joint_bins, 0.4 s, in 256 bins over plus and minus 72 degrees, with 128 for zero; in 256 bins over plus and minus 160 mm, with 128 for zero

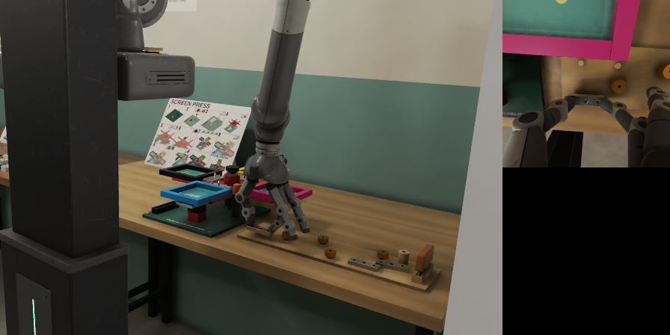R joints 26 60 8 126 52 -8 18, 400 -97 853, 0 3 -100, 5 -100 -3, 44, tips 0 -32 176, 30 109 169, 0 35 178, -30 108 170. Torso joints 974. Base. Camera -595 -775 1267, 79 57 -22, 59 -80 5

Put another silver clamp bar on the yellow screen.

127 126 127 129 128 130 128 48 128 129 128 128 123 130 128 125 127 128 124 130 128 128 128 128
